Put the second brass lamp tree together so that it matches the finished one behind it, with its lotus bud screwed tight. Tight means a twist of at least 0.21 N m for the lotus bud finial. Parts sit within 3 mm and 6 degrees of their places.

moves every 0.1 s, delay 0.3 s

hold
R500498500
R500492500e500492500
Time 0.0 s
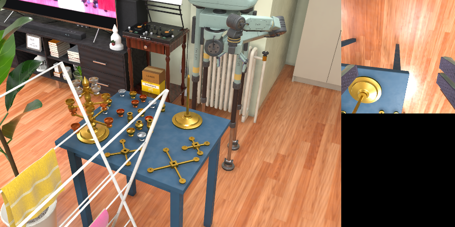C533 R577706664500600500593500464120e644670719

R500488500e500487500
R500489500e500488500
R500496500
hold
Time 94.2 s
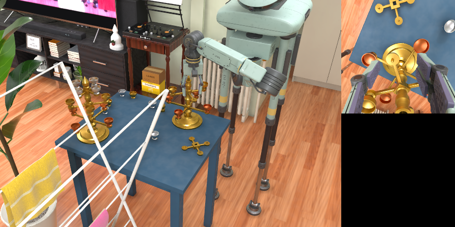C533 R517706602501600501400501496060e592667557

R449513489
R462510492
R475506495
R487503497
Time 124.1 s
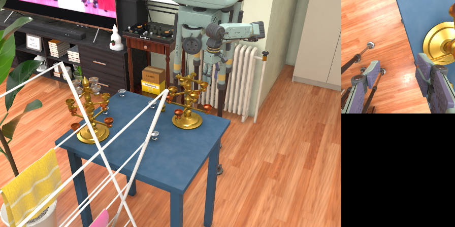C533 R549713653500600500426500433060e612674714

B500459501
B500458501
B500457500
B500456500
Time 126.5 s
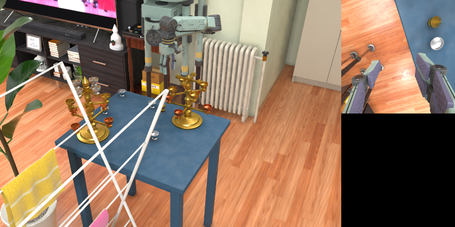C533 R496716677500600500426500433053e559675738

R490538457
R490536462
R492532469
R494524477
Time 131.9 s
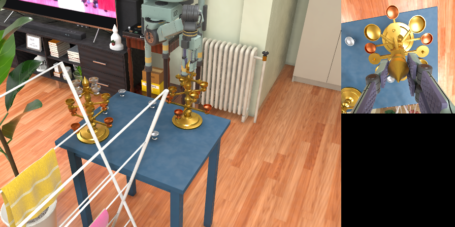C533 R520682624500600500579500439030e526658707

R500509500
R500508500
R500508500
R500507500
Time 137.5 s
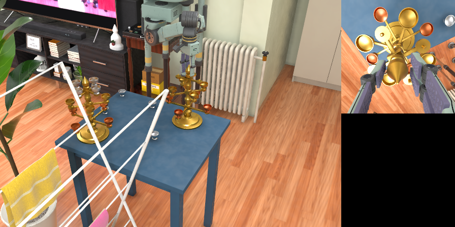C533 R520688625501600500428500569041e530663707

R500500500500441500500
R500499500500441500500
R500500500500442500500
R500501500500442500500e501499502
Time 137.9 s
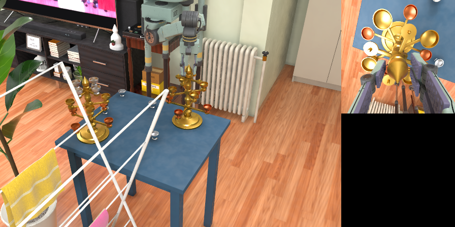C533 R521689625500600501401500490041e530661707

R500500500500441500500
R500500500500442500500e501500501
R500500500500441500500
R500500500500441500500e502504499
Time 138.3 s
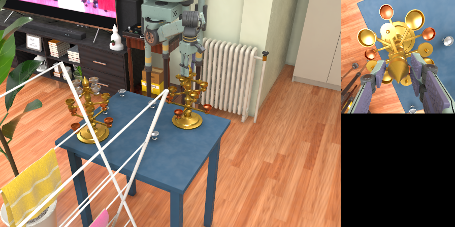C533 R521688625499600501442500418041e530660708

R500500500500454500460
R500500500500477500500
R500500500
hold
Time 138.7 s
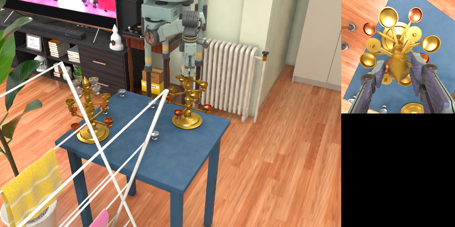C533 R521688625499600500523500403041e530661708

R500500500500500500500
hold
hold
hold
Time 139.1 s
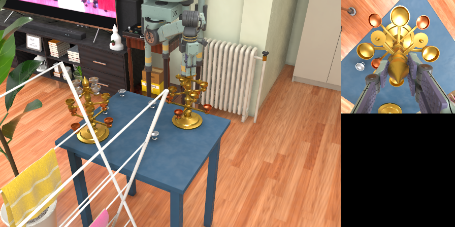C533 R521688624500600500534500406030e530661708

R499500500500513500500
R499500500500535500500
R499500500500552500500
R500501500500557500500
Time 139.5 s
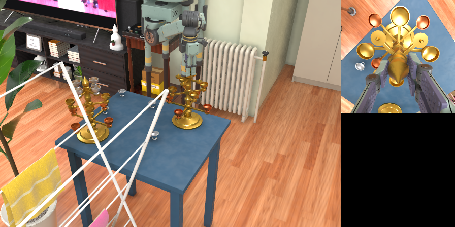C533 R521688624500600500532500405030e530661708

R500501500500557500500
R499501500500557500500
R499501501500557500500
R499500501500557500500
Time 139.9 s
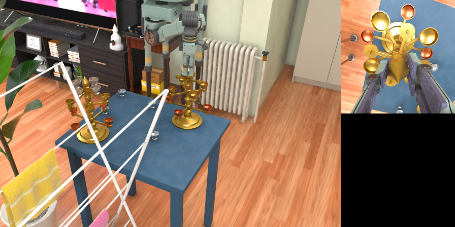C533 R521688624500600500460500408030e530662707

R500500501500558500500
R500500501501557500500
R500500501501557500500
R500500501500558500500
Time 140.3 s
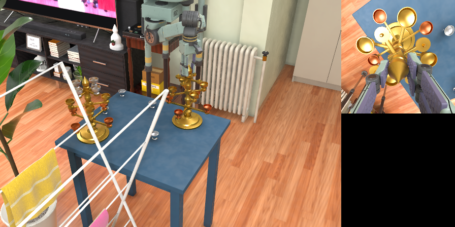C533 R521688624500600500405500468030e531664706

R500500501500558500500
R500500501500558500500
R500500501500558500500
R500501501500557500500
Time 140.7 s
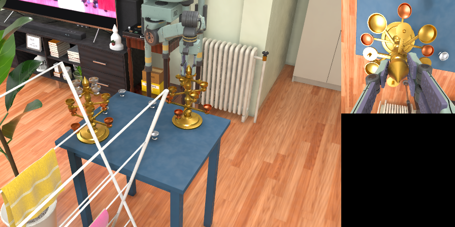C533 R521688624500600500413500549030e531665705

R500501501500558500500
R500501501500557500500
R500501501500557500500
R500500500500558500500
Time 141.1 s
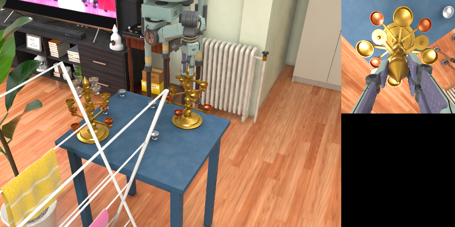C533 R520688624500600500479500598030e531666705

R500500500500557500500
R500500500500557500500
R500500500500558500500
R500500500500558500500e500498502
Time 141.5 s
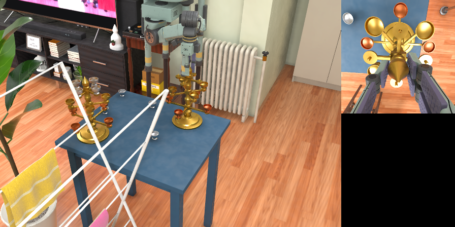C533 R520689624500600500559500581030e531667705

R500500500500545500500
R500500500500522500500
hold
hold
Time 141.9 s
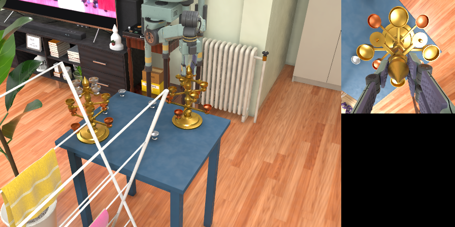C533 R521689624500600500599500511030e531667705

hold
R500500500500500500511
hold
hold
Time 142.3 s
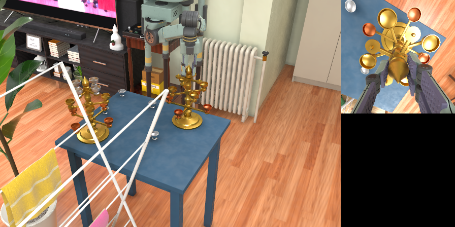C533 R521689624500600500600500500030e531667705

hold
hold
hold
R500500500500487500500
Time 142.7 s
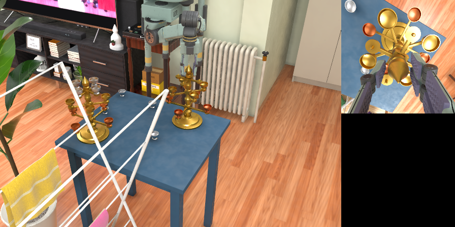C533 R520689624500600500600500500041e531667705

R500500500500465500500
R500500500500449500500
R500500500500442500500
R500500500500443500500
R500500500500442500500
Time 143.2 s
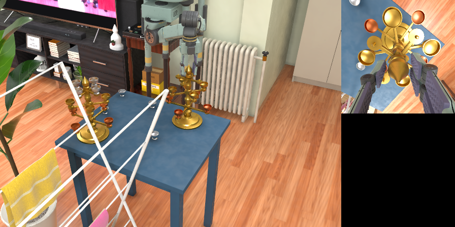C533 R520689624500600500594500533041e531667705

R500500500500442500500
R500500500500442500500
R500500500500442500500
R500500500500444500500
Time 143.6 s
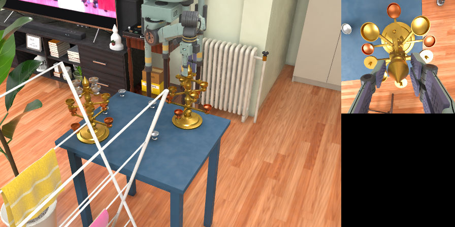C533 R520689624500600500539500592041e531665706

R501500500500443500500
R501500500500443500500
R500500500500443500500
R500500500500442500500
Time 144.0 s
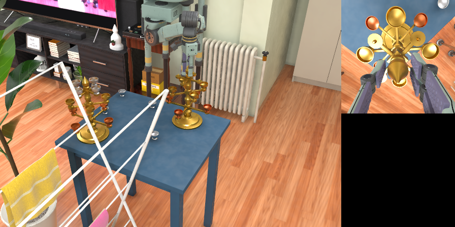C533 R520689624500600501457500590041e530664706

R500500500500443500500
R500500500500443500500
R500500500500442500500
R500500500500443500500
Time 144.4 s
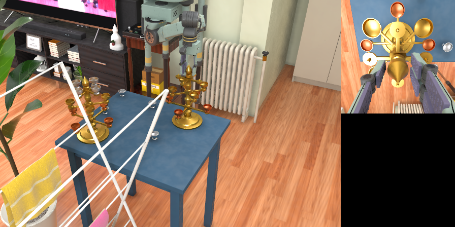C533 R521689624500600501404500528041e530662707

R500500500500442500500
R499500500500444500500
R500500500500442500500e501502500
R500499500500443500500
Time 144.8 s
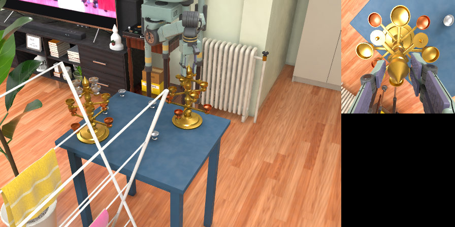C533 R521689624499600500415500447041e530660708

R500500500500443500500
R500500501500444500500e502499501
R500500501500456500460e503505498
R500500500500477500500
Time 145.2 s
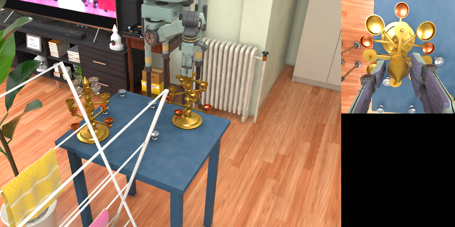C533 R521689624499600500483500401041e530660708

hold
hold
hold
hold
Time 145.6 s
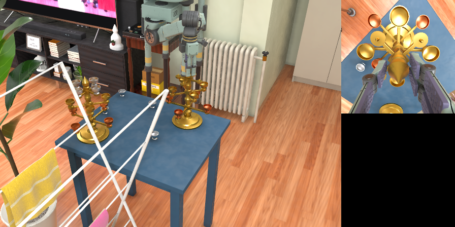C533 R521689625500600499534500406031e531661708

R499500500500513500500
R499500500500535500500
R499500500500552500500
R500500500500557500500
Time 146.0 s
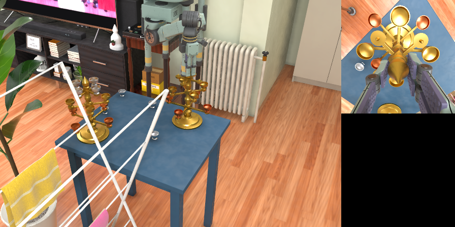C533 R521689624500600500533500405030e531661708

R499500500500558500500
R499500500500558500500
R499500501501559500500
R499500501501557500500
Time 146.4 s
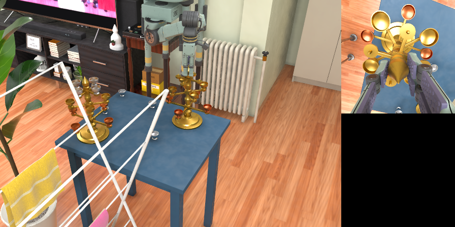C533 R521689624500600500462500408030e531663707

R499500501501557500500
R500500501500558500500
R500500501500557500500
R500500501500557500500
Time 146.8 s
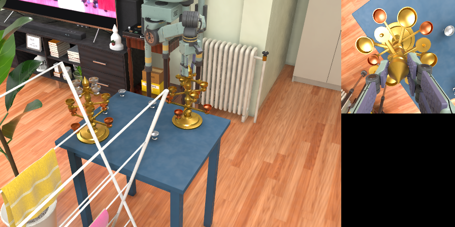C533 R521689624500600500405500468030e531665706

R500500501500557500500
R500500501500558499500
R500500501500557499500
R500500501500558500500
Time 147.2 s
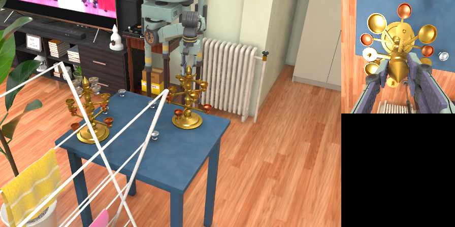C533 R521689624500600500413500549030e531666705

R500500501500558500500
R500500501500558500500
R500500501500557500500
R500500501500558500500
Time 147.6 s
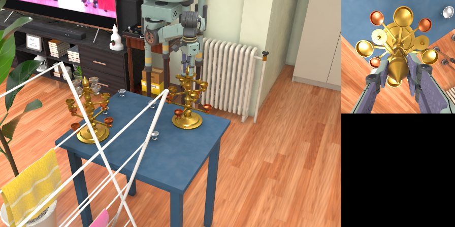C533 R520689624500600500479500598030e531667705

R500500500500557500500
R500500500500557500500
R500500500500557500500e501498502
R500500500500557500500
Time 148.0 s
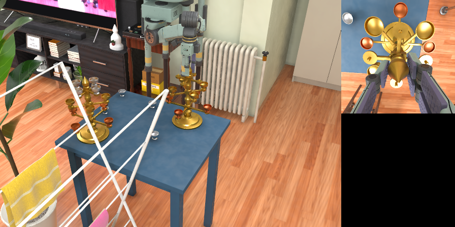C533 R520689624500600500559500580030e531668705

R500500500500544500500
R500500500500522500500
hold
hold
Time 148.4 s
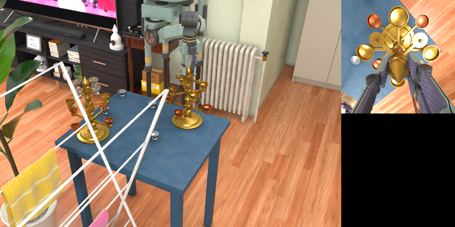C533 R520689624500600500599500512030e532668705

R500500500500500500511
hold
hold
hold
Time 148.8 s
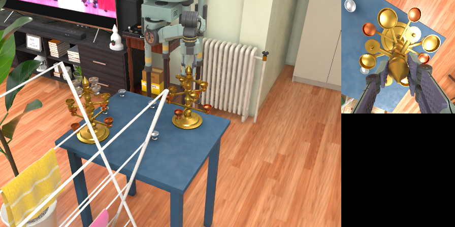C533 R521689624500600500600500501030e532668705

R500500500500496500500
R500500500500477500500
R500500500500456500500
R500500500500445500500
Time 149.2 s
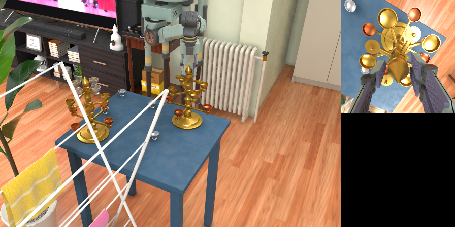C533 R520689624500600500600500501041e532668705

R500500500500442500500
R501500500500442500500
R500500500500442500500
R500500500500443500500
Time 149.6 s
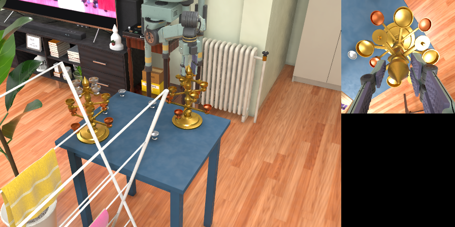C533 R520689624500600500580500560041e531667705

R500500500500442500500
R500500500500442500500
R500500500500442500500
R500500500500442500500
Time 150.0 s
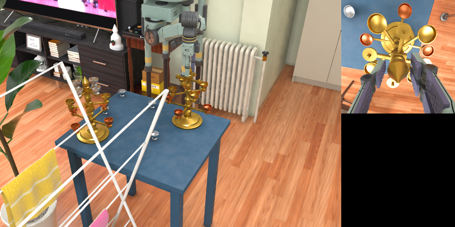C533 R521689624501600500509500600041e531665706

R500500500500444500500
R500500500500443500500
R500499500500443500500
R500500500500442500500
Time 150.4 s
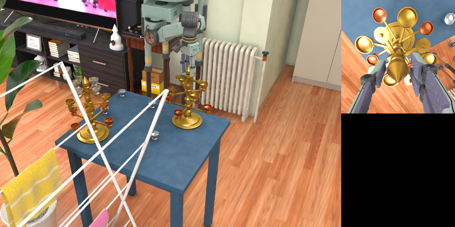C533 R520689624500600501431499572041e531664706

R500500500500444500500
R500500500500443499500
R500500500500443500500
R500500500500443500500
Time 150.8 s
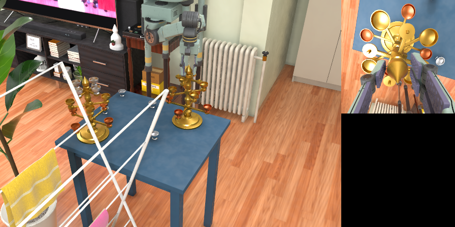C533 R520689624499600501400500497041e530662707

R500500500500443500500
R500500500500443500500e501501500
R500500500500443500500
R500500500500443500500
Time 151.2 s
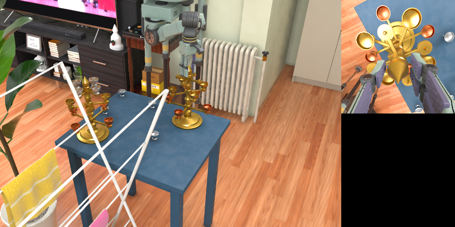C533 R521689624499600500436500423041e530660708

R500499500500446500460e500499501
R500500501500465500500
R500501500500488500500
hold
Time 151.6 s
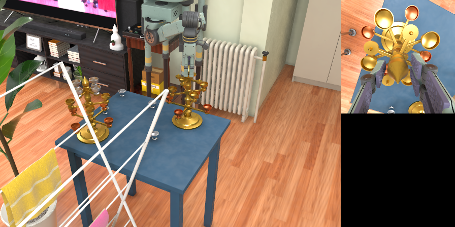C533 R520689624500600500513500401041e530660708

hold
hold
R500500500500504500500
R500500500500523500500
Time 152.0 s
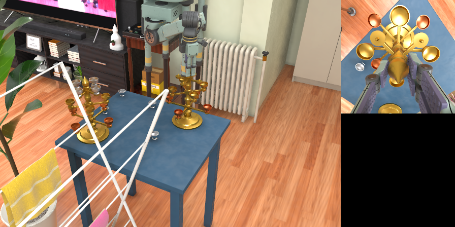C533 R521689624500600500533500406030e530660708

R500500500500545500500
R500500500500556500500
R500500500500557500500
R500500500500557500500
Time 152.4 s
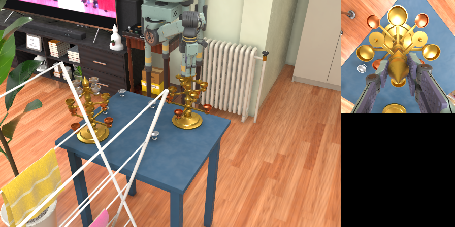C533 R521689624500600500511500401030e530661708

R500500500500558500500
R500500500500557500500
R500500500500556500500
R500500500500557500500
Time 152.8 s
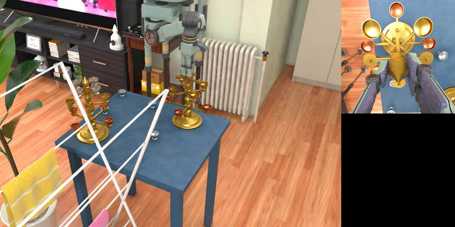C533 R521689624500600500433500426030e531663707

R500500500500557500500
R500500500500558500500
R500500501500558500500
R500500501500559500500
